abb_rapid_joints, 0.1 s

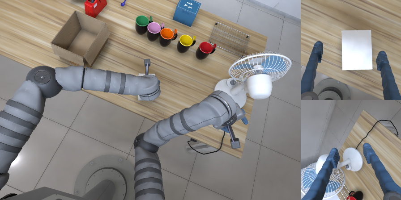R joints 51 -16 22 115 54 139 24, 496 -452 353, 15 -64 -75, -54 58 -61, 56. L joints 91 1 -104 76 -144 92 62, 643 -61 171, 48 12 -87, 14 -99 -5, 124. Camera 259 -95 1000, 34 -2 -94, 27 -96 12
T_ROB_R: MoveAbsJ [51.0,-16.3,21.6,115.3,53.9,139.0,24.5], vmax, fine, tool0;
T_ROB_R: g_MoveTo 56.3;
T_ROB_L: MoveAbsJ [90.7,0.6,-104.0,75.8,-144.0,92.5,61.7], vmax, fine, tool0;
T_ROB_L: g_MoveTo 124.0;

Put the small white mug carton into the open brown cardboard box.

T_ROB_R: MoveAbsJ [51.0,-16.3,21.6,115.4,53.9,139.0,24.5], vmax, fine, tool0;
T_ROB_L: MoveAbsJ [88.9,-4.1,-104.0,67.3,-143.8,92.9,66.9], vmax, fine, tool0;
